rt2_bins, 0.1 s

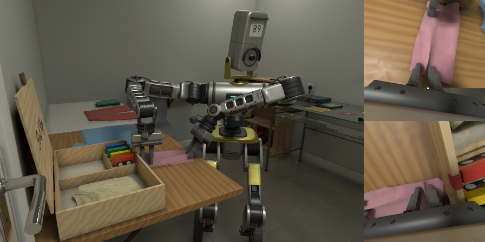R 432 -362 19, 0 0 -100, 45 -89 0, 19. L 336 -206 22, 22 -50 -84, -88 -47 5, 21. Base. Camera 1257 -110 423, -95 -14 -27, -14 99 1

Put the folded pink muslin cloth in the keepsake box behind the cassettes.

0 128 127 128 128 128 128 194 129 129 128 128 128 128 194 128 128 128
